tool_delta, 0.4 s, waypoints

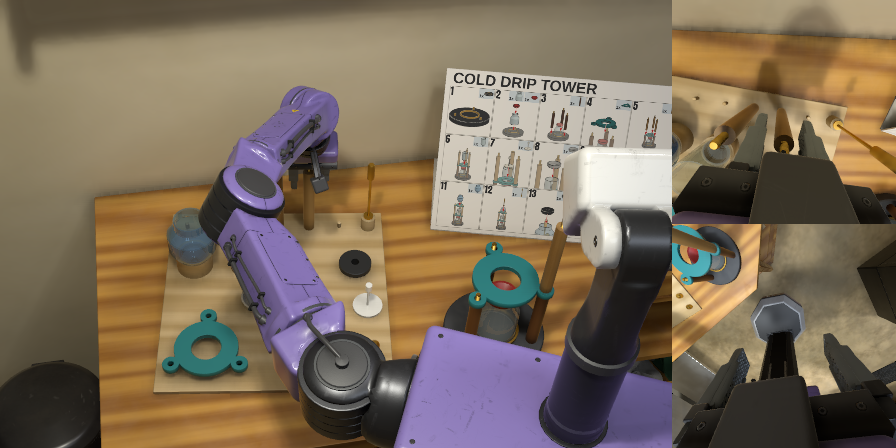R 444 969 778, 0 100 0, 96 0 -28, 94. L -22 1246 1238, -1 97 26, 100 0 3, 41. Base. Camera 1377, 2 74 67, 100 -2 0

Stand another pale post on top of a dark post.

R501500499 L500500501500500500472 B500500500
